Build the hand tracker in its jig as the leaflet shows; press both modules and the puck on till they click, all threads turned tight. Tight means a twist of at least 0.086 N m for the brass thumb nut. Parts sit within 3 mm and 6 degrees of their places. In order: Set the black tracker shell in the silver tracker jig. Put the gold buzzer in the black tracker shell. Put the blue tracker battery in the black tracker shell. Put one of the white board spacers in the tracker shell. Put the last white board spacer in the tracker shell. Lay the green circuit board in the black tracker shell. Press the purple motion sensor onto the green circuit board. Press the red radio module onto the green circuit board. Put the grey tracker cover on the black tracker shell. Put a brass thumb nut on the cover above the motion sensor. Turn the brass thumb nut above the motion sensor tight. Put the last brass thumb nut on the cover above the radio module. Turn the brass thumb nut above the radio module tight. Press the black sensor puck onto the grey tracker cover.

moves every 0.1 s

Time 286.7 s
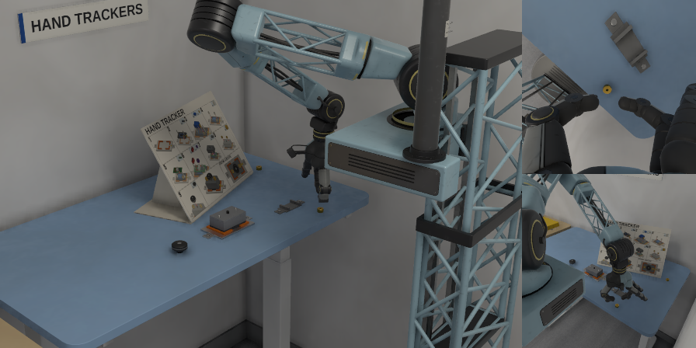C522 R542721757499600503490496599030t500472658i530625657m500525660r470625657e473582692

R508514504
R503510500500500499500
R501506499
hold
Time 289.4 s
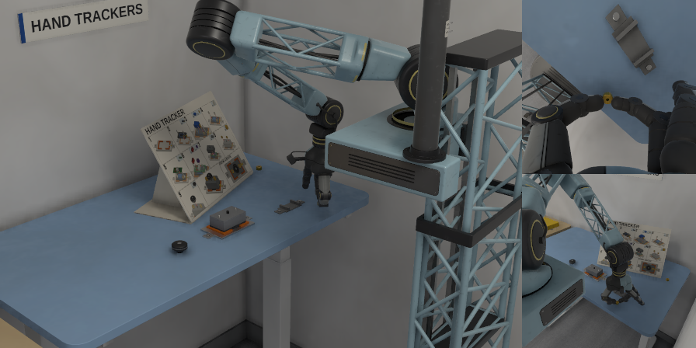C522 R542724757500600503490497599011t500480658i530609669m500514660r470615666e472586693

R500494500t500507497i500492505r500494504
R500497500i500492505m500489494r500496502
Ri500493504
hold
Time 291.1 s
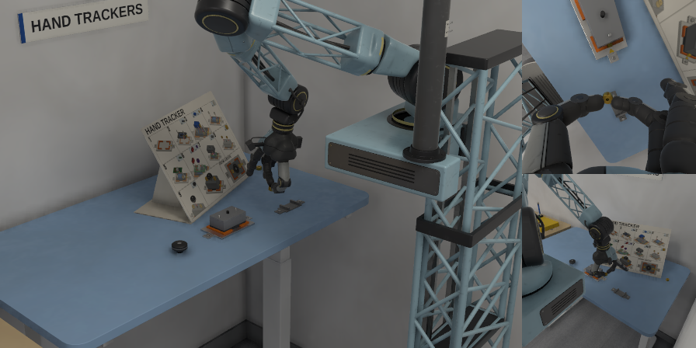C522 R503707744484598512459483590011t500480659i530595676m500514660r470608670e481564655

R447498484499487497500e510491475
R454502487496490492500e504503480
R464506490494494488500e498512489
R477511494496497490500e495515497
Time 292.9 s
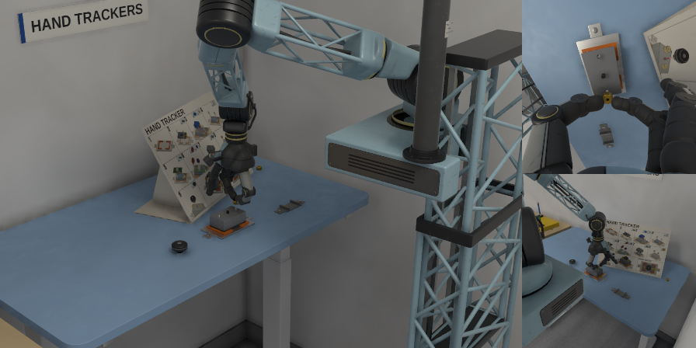C522 R480715737498600503444496583011t500480659i530595676m500514660r470608670e481570647

R499506500
R500504500
R501503500
R501503501
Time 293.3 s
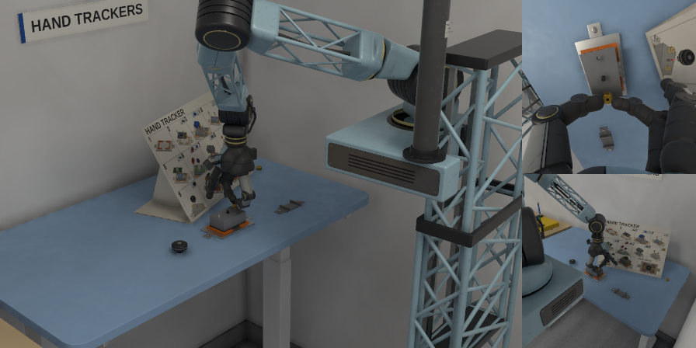C522 R480717736498600503444496583011t500480659i530595676m500514660r470608670e480571648

R501502501
hold
R500501499
hold
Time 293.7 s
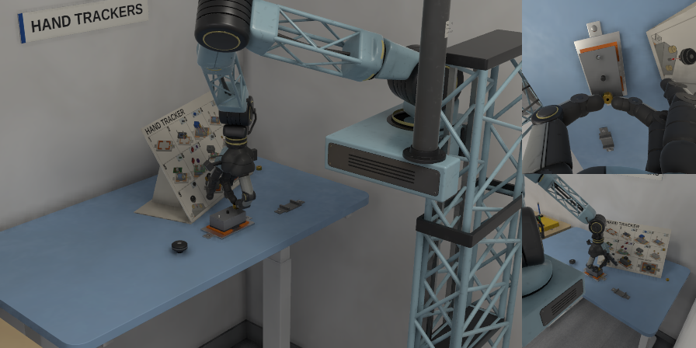C522 R480718737498600503444496583011t500480659i530595676m500514660r470608670e480572648

R500502500
R500503500e498506499
hold
hold
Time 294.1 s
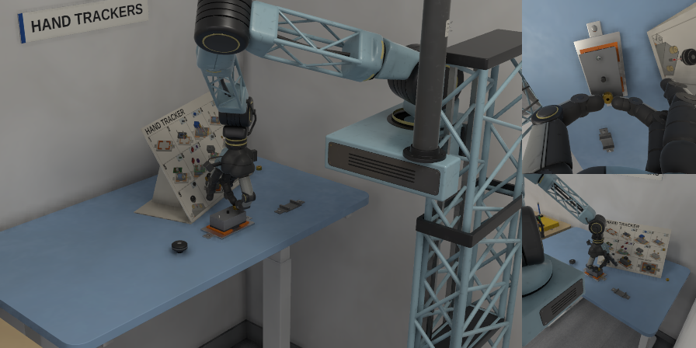C522 R480718736498600503444496583011t500480658i530595676m500514661r470608670e479573648

hold
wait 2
R500502500500506500500t500510495i500502499m500483490r500501499
R500502500499513499500t500514492m500476484
R500502501499524499500t500515492i500501500e499501503
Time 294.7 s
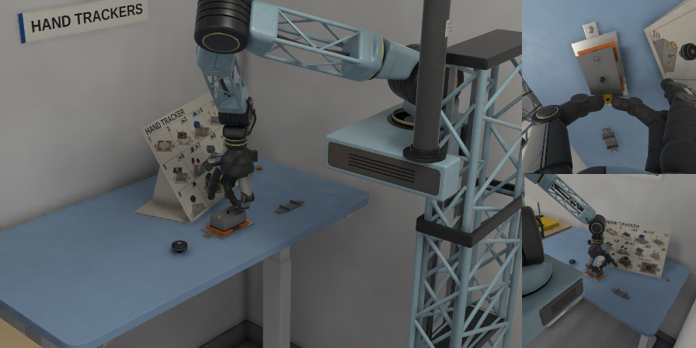C522 R480718737499600503451497587011t500480658i530596675m500514660r470607671e479572648

R501502501499533500500m500475484r500502499
R501502500499538500500i500499501e499501504
R501502500498540500500e498503504
R501502500499541500500
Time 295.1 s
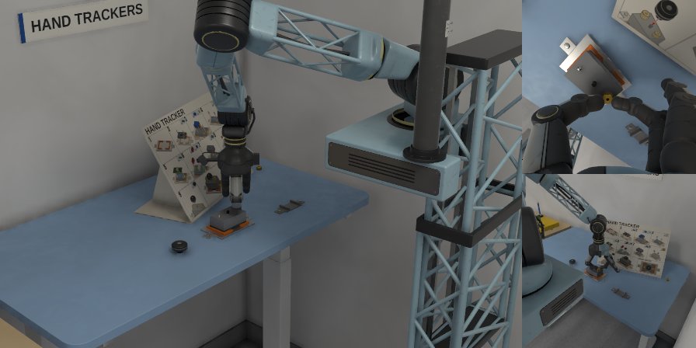C522 R481718737500600501502499600010t500480658i530596676m500514660r470608670e479572650

R501502500500542500500e500499503
R501502500500543500500e500501502
R501502500500543500500e499503501
R501502500500543500500
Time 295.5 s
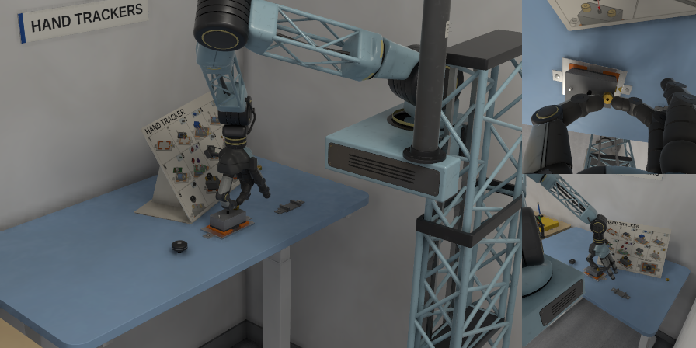C522 R481718736500600500560500580010t500480658i530596676m500514660r470608670e479571650

R501502500500543500500e500500501
R501502501500542500500
R501502501500542499500e499503499
R500502501500542499500
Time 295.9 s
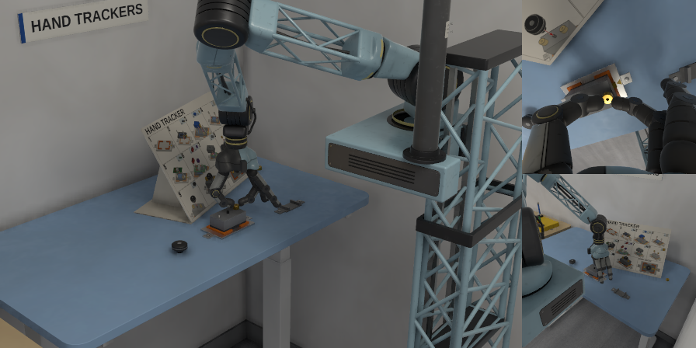C522 R481718736500600500595500530010t500480658i530596676m500514660r470608670e479571651

R500502500501542499500e500501498
R501502500501541500500e500502499
R501503501500541500500e499502499
R501503501500541500500
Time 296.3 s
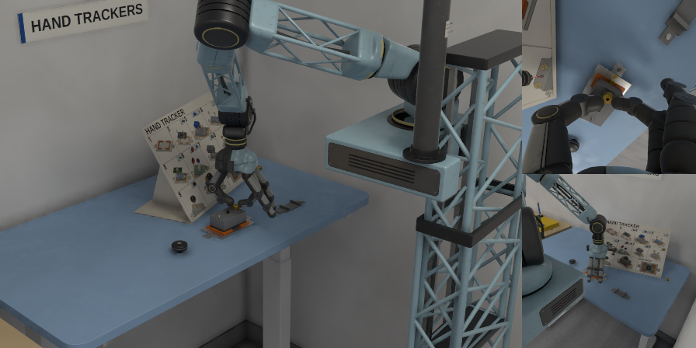C522 R481718736499600500596501470010t500480658i530596676m500514660r470608670e480571651

R501503501500541499500e499502500
R501503501500541499500
R501503501500541499500e498504500
R501503501500541500500
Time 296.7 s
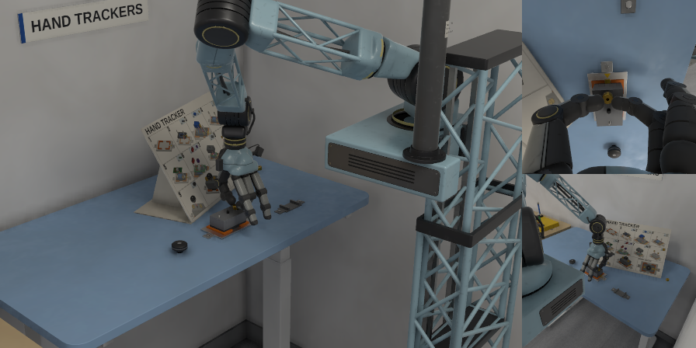C522 R480718735500600500562500422010t500480658i530596676m500514660r470608670e480570651

R501503501500541500500e499503501
R501503501500532500500
R502503501499516499500
hold
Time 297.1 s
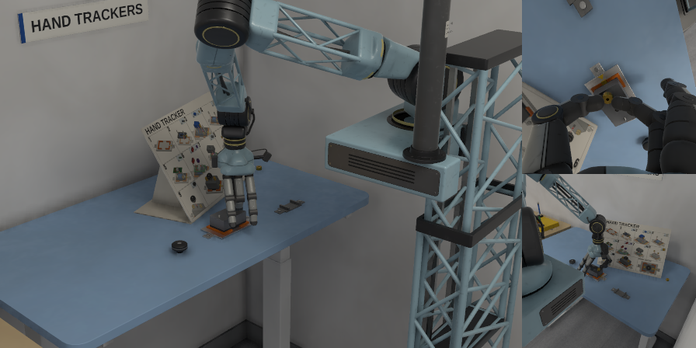C522 R480718735500600500523500403010t500480658i530596676m500514660r470608670e480570651

hold
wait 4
R501502501500500500500t500508496m500487493
R499502502500498500500t500501500m500499500
R499501502500494500500t500499500m500501500
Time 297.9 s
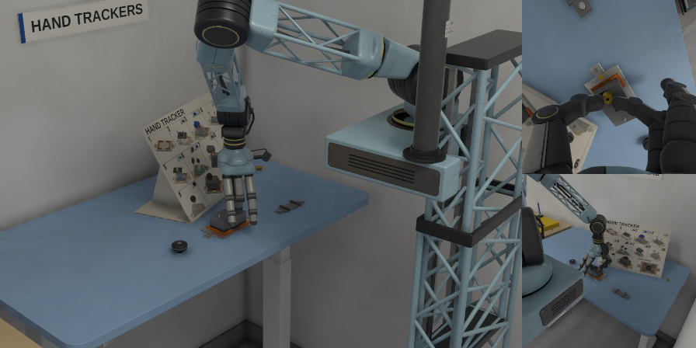C522 R480718736500600500524500403011t500480658i530596676m500514661r470608670e480570651

R500500502500488500500e499502498
R501499501500476500500t500498500m500501500
R501498501500466500500t500497500m500501500e500500499
R501498501500461500500t500495500i500502499m500505500r500501499
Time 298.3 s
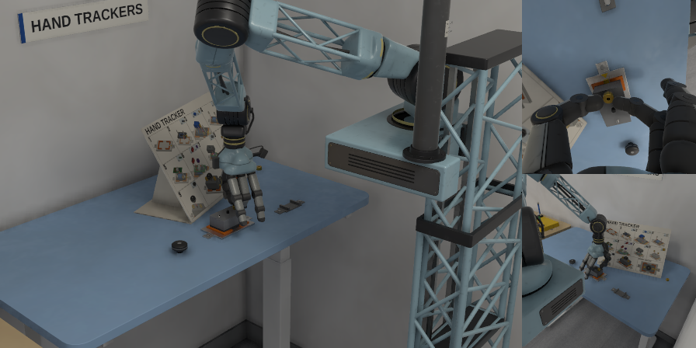C522 R480718736500600500554500416014t500479658i530596676m500516661r470608670e480570651

R501499501500459500500t500497500i500515492m500506500r500508494e500500500
R501500501500459500500t500499500i500520488r500512491
R501500501500459500500i500520487m500502500e500500500
R501500501500460501500i500514490m500500499r500509492
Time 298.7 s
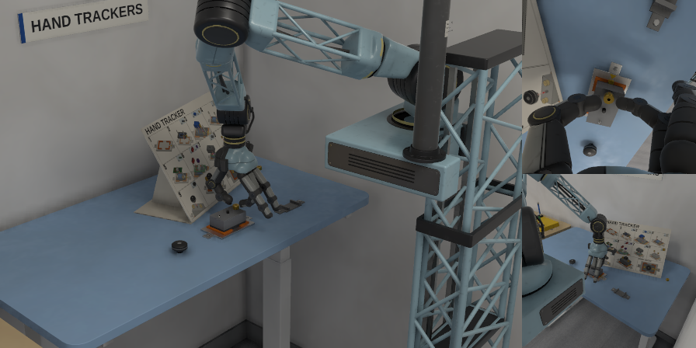C522 R480718736500600500592500462022t500476658i530613666m500521661r470618663e480570651

R501500500500460501500i500511492r500506495e500500500
R501499500500460500500t500501500i500507494
R500500500500459500500r500505496e500501499
R500500501500459500500i500503497
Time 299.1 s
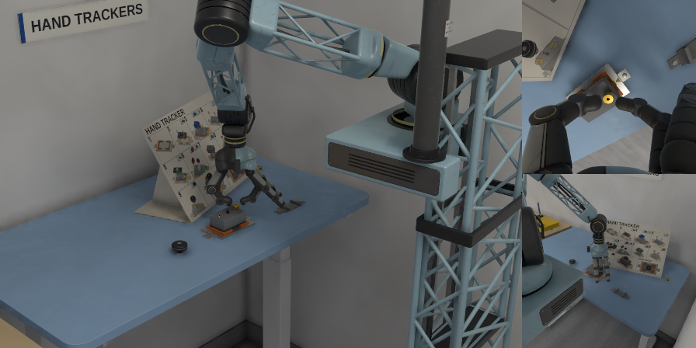C522 R480717736500600500598500521020t500477658i530622660m500521660r470623659e480569652

R501500501500460500500e500500500
R500499500500460500500
R500500500500459500500e500500500
R500500501500459500500e500500500
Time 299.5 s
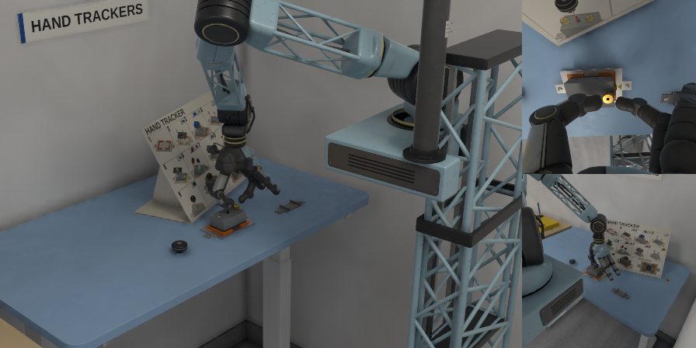C522 R480717737500600500568500573020t500477658i530622659m500521660r470625657e480569652

R500500500500460500500e500501500
R500499500499460500500e500498501
R500499500499458500500e500498501
R500500500500458500500e500500501
